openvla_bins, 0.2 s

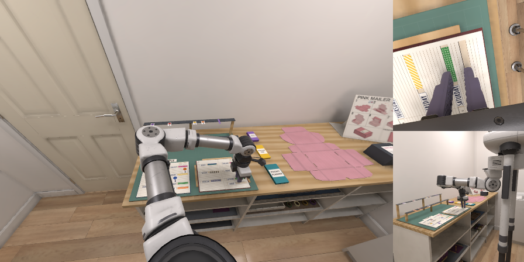R 213 237 663, 7 79 60, 8 60 -80, 17. Base. Camera 1476, 0 -78 -63

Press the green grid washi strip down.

127 132 130 127 125 131 39 128 128 128
